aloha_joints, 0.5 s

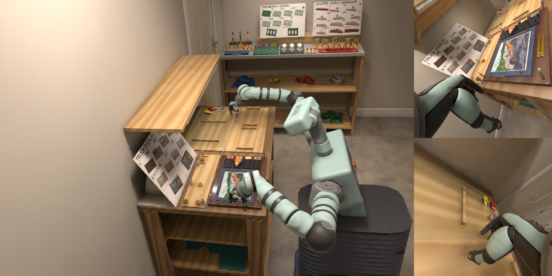R joints 93 99 -64 80 100 -86 75, 612 -561 62, 0 0 -100, 75 -66 0, 26, tips 12 13 105, 12 66 106, 5 36 62. L joints 118 111 -73 125 132 -75 30, 479 281 110, 0 0 -100, -82 57 0, 41, tips 13 -2 104, 12 -76 105, 5 -37 62. Torso joints 86. Base. Camera 295 1310 1085, 22 -82 -53, -97 -20 -10
[2.065, 1.942, -1.275, 2.177, 2.309, -1.301, 0.517, 0.51, 0.013, -0.002, 0.104, 0.012, -0.076, 0.105, 0.005, -0.037, 0.062, 1.631, 1.725, -1.113, 1.402, 1.739, -1.504, 1.307, 0.32, 0.012, 0.013, 0.105, 0.012, 0.066, 0.106, 0.005, 0.036, 0.062, 0.086, 0.000, 0.000, 0.000]

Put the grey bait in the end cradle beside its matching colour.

[2.067, 1.942, -1.273, 2.181, 2.309, -1.304, 0.523, 0.52, 0.013, -0.002, 0.104, 0.012, -0.075, 0.105, 0.006, -0.037, 0.062, 1.628, 1.727, -1.113, 1.399, 1.740, -1.498, 1.301, 0.33, 0.012, 0.013, 0.105, 0.012, 0.066, 0.106, 0.005, 0.037, 0.062, 0.086, -0.012, -0.066, 0.052]
